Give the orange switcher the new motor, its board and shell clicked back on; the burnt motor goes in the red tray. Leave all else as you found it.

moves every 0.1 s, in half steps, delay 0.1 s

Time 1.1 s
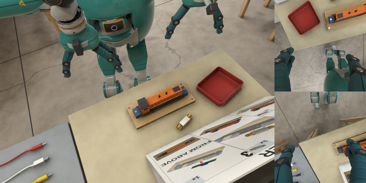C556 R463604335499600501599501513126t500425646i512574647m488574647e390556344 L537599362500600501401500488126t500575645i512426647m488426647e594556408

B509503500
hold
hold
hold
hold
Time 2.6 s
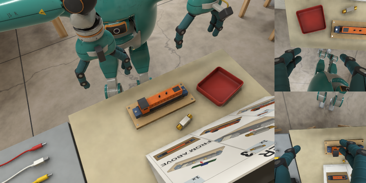C556 R473605332499600500586500551093t500442646i512553647m488553647e400559339 L537600361500600501414501450093t500558646i512447647m488447647e595555405

R536504496500454500500t500507500i500489500m500489500 L494508499500454500500t500494500i500511500m500511500
R538504495498454498500t500508500i500489500m500489500 L496506499500454500500t500493500i500511500m500511500
R538506495498454498500t500508500i500495500m500495500 L496506499500454502500t500492500i500509500m500509500
R538506495500454500500t500509500i500495500m500495500 L495508497500454502500t500491500i500505500m500505500
R536506498500456500500t500509500i500496500m500496500 L496508499500454500500t500491500i500503500m500503500
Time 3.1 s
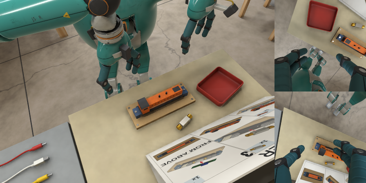C556 R484606331499600500556500583070t500453646i512540647m488540647e411561337 L535603360500600501444500417069t500547646i512461647m488461647e594555404

R536506498500456498500t500509500 L496508499500454500500t500491500
R536506496500454500500t500505499i500492499m500492499 L496508499500454500500t500496499i500507499m500507499
R538508495498454500500t500502500i500499500m500499500e537506502 L496510499500456500500i500501500m500501500
R538510497500454500500t500501500e533502504 L495510497500454500500t500494499i500504499m500504499
R538512495500454500500e535510502 L496510499500454500500t500498500i500498500m500498500e501508492
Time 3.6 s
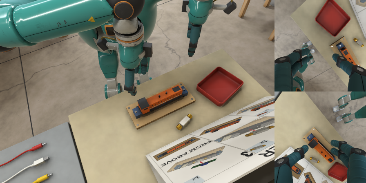C556 R494608330499600500515500599057t500461646i512535647m488535647e421564337 L534605360500600501484501401056t500539645i512465647m488465647e594555403

R538516495500454498500e539514501 L494514499500454500500
R536518496500456498500 L496516499500454500500
R536518496498456500500 L496516499500456500500
R536520496498456500500 L496516499498458500500
R532520498500460498500 L496516499498460500500
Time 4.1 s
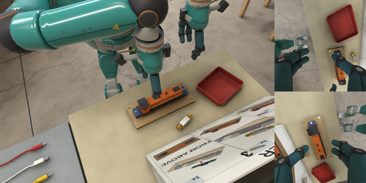C556 R504613329499600500472500596057t500462646i512536647m488536647e431568338 L533609359500600500527500404056t500537645i512464646m488464646e594557401

R524516498500472498500 L498512498500470500500
R514510498500482500500 L498508498500482500500
R506504499 L498504498500492500500
L500502500
hold
